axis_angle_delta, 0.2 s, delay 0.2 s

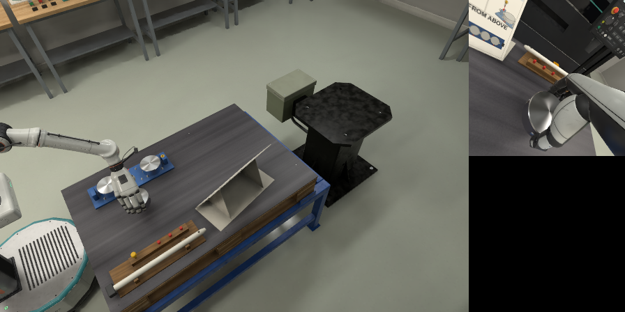R 681 -353 247, 0 0 -100, -12 -99 0, 111, tips 22 2 177, 30 134 178, 5 134 178, -17 129 173, -38 127 155. Base. Camera 628 -1355 1543, 35 54 -76, 80 -59 -5

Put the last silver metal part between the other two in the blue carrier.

position: 0.8 6.5 3.4; rotation: -0.02 0.10 0.99 5.2; gripper: 9.6; thumb: 0.1 2.6 0.0; index: -0.1 -1.6 0.1; middle: 0.0 -0.8 -0.1; ring: 0.0 0.0 0.0; little: -0.2 0.4 -0.1
base: 0.0 0.0 0.0
